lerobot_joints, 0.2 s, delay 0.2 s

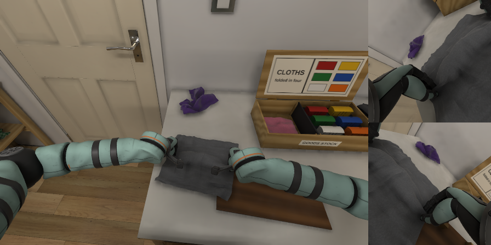R joints 52 45 -63 117 55 -104 116, 468 -123 19, -1 0 -100, 99 -11 -1, 8, tips 12 27 105, 18 48 106, 3 47 105. L joints 60 44 -68 108 51 -83 95, 501 89 13, 0 0 -100, -98 19 0, 4, tips 12 -30 105, 18 -47 106, 4 -46 105. Torso joints 220. Base. Head 5 38. Camera 156 8 563, 68 7 -73, 9 -100 -1
{"right_j1.pos": 52.3, "right_j2.pos": 45.0, "right_j3.pos": -62.8, "right_j4.pos": 116.6, "right_j5.pos": 54.6, "right_j6.pos": -104.4, "right_j7.pos": 116.1, "right_grip.pos": 10, "right_thumb_x.pos": 12.3, "right_thumb_y.pos": 26.6, "right_thumb_z.pos": 104.9, "right_index_x.pos": 17.9, "right_index_y.pos": 47.6, "right_index_z.pos": 105.6, "right_middle_x.pos": 3.3, "right_middle_y.pos": 47.2, "right_middle_z.pos": 105.2, "left_j1.pos": 59.6, "left_j2.pos": 44.3, "left_j3.pos": -68.4, "left_j4.pos": 107.9, "left_j5.pos": 51.5, "left_j6.pos": -82.6, "left_j7.pos": 94.7, "left_grip.pos": 5, "left_thumb_x.pos": 12.4, "left_thumb_y.pos": -30.0, "left_thumb_z.pos": 105.2, "left_index_x.pos": 18.0, "left_index_y.pos": -46.9, "left_index_z.pos": 105.5, "left_middle_x.pos": 3.6, "left_middle_y.pos": -45.9, "left_middle_z.pos": 105.4, "t1.pos": 219.9, "forward.pos": 0.0, "left.pos": 0.0, "turn_left.pos": 0.0, "pan.pos": 5.0, "tilt.pos": 38.1}

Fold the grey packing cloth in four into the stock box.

{"right_j1.pos": 52.2, "right_j2.pos": 44.8, "right_j3.pos": -63.0, "right_j4.pos": 116.2, "right_j5.pos": 53.9, "right_j6.pos": -104.0, "right_j7.pos": 115.9, "right_grip.pos": 0, "right_thumb_x.pos": 13.2, "right_thumb_y.pos": 36.4, "right_thumb_z.pos": 104.2, "right_index_x.pos": 18.0, "right_index_y.pos": 38.9, "right_index_z.pos": 103.9, "right_middle_x.pos": 3.2, "right_middle_y.pos": 39.3, "right_middle_z.pos": 105.3, "left_j1.pos": 59.5, "left_j2.pos": 44.3, "left_j3.pos": -68.5, "left_j4.pos": 107.7, "left_j5.pos": 51.2, "left_j6.pos": -82.3, "left_j7.pos": 94.5, "left_grip.pos": 0, "left_thumb_x.pos": 12.2, "left_thumb_y.pos": -35.5, "left_thumb_z.pos": 103.9, "left_index_x.pos": 18.2, "left_index_y.pos": -38.1, "left_index_z.pos": 104.0, "left_middle_x.pos": 3.6, "left_middle_y.pos": -37.5, "left_middle_z.pos": 104.8, "t1.pos": 219.5, "forward.pos": 0.0, "left.pos": -0.1, "turn_left.pos": 0.0, "pan.pos": 5.0, "tilt.pos": 38.0}
